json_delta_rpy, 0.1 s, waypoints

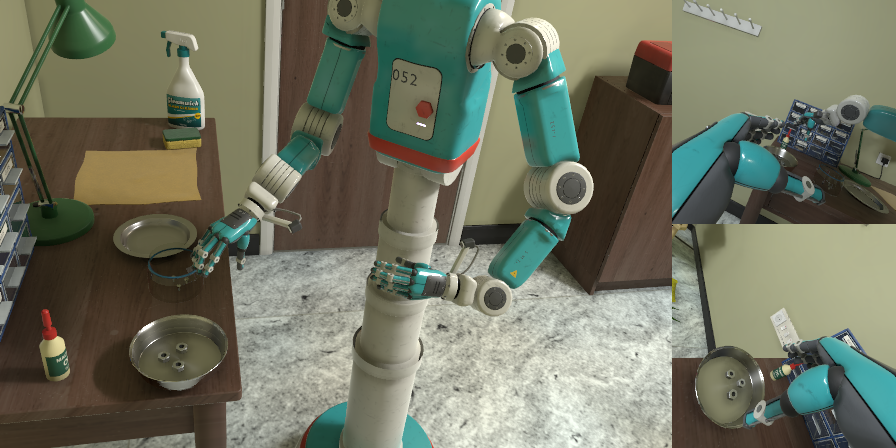R 418 -115 167, 34 -3 -94, 93 -11 34, 63, tips 10 -8 81, 14 69 82, 3 70 83, -8 70 80, -19 69 68. L 255 84 178, -4 -100 -4, -94 5 -34, 63, tips 10 8 81, 14 -69 82, 3 -70 83, -8 -70 80, -19 -69 68. Camera 979 404 724, -74 -43 -52, -55 83 8

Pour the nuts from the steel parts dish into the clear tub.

{"right": {"position": {"x": 0.5, "y": 0.7, "z": -11.6}}, "left": {"position": {"x": 0.0, "y": -0.8, "z": -11.4}, "rotation": {"roll": 0.0, "pitch": -0.1, "yaw": 0.0}}}
